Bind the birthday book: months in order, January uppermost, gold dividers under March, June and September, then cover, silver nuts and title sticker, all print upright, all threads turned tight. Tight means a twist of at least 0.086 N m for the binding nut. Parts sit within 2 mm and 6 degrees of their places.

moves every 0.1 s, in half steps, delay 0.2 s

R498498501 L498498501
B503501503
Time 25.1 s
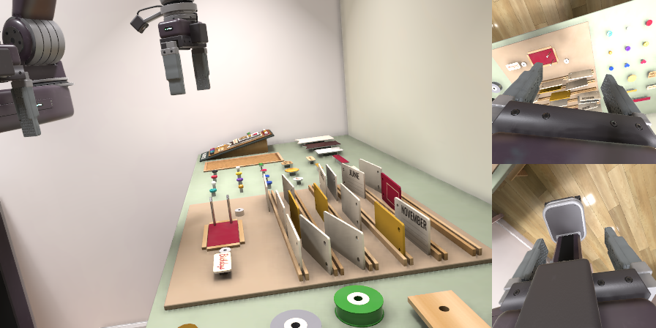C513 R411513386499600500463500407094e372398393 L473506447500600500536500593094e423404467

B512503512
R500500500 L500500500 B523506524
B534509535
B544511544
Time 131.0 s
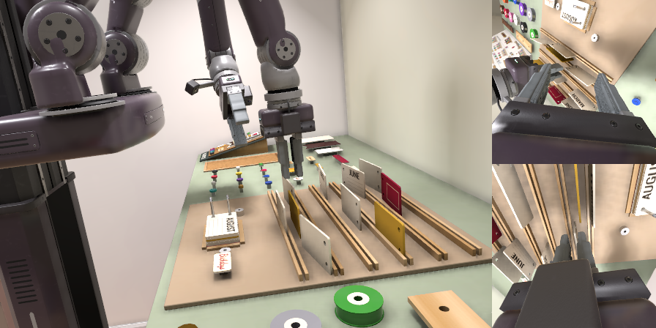C513 R517551429501600500401501488014e489430421 L495532456515571431486571569070e475423497

R499498498
L497500500
R499498498
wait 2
R497504510501498502500
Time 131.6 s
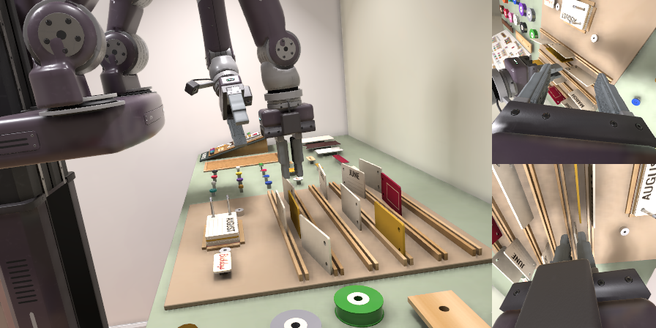C513 R517551429501600500401501488014e489430421 L495532456515571431486571569070e475423497

R494512518
R494524515
R496534508
R498532504
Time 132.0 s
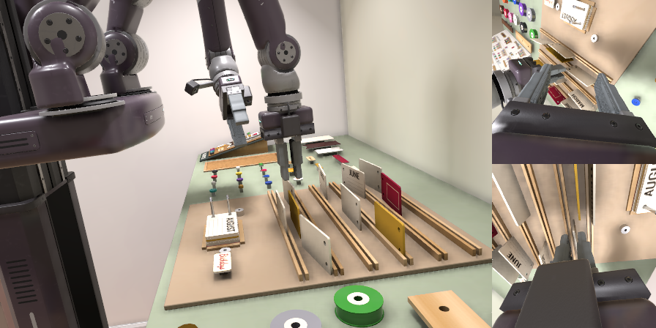C513 R516553431500600500401500487014e490431423 L495532456515571431486571569070e475423497

R498526501
R497516500
R497506500
hold
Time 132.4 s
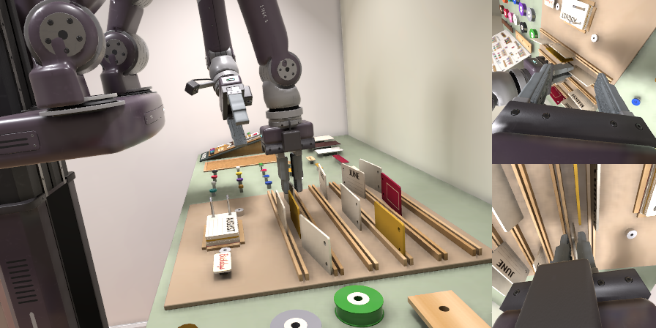C513 R516560432500600500401499487014e493436424 L495532456515571431486571569070e475423497

hold
R499498498500500500486
hold
hold
R498500501
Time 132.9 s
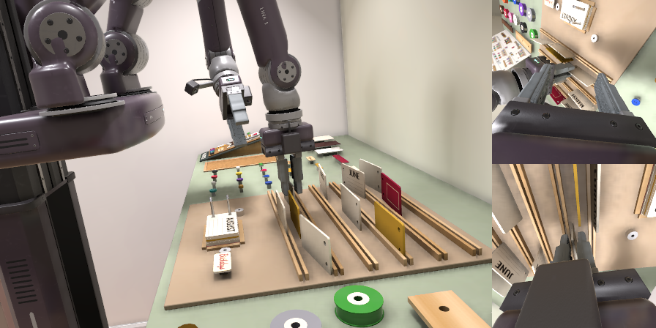C513 R516561432500600500401500487002e494437424 L495532456515571431486571569070e475423497

hold
hold
R497482500
R497462500
R500436500
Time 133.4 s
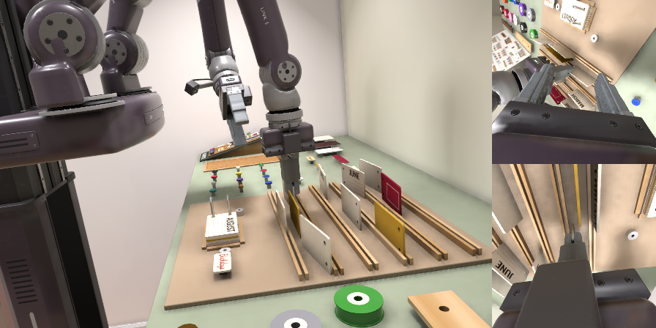C513 R516560432500600500401500487002e494437424 L495532456515571431486571569070e475423497

R497418500
R494428499501496502500
R493448501504490505500
R491472502509482505500
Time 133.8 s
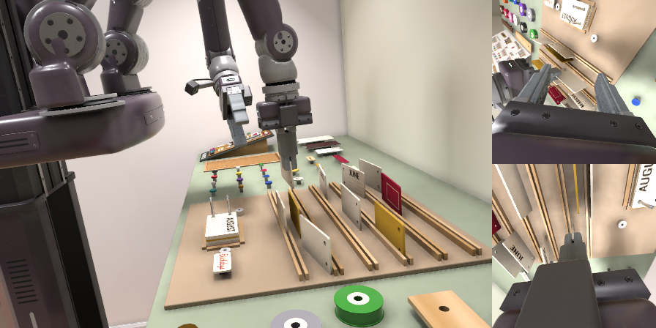C513 R516546432500600500401500487002e487427422 L495532456515571431486571569070e475423497

R490490503514474504500
R485498504515468503500
R482498504517466505500
R481498502518466503500
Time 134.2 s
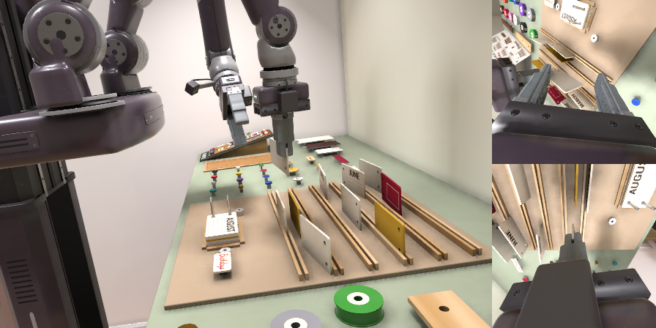C513 R514541432496600508404499471002e483423419 L495532456515571431486571569070e475423497

R484498502520468499500
R485498504519468498500
R482498504519466498500
R482496504522466495500
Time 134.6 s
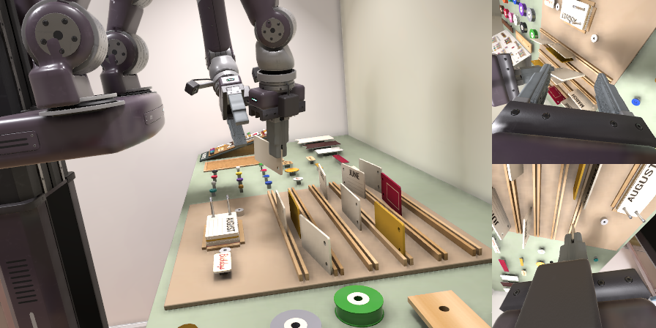C513 R511541433492598520415503448002e483423415 L495532456515571431486571569070e475423497

R485496504522468493500
R485496504521470491500
R485498504521470491500
R485496504520470489500
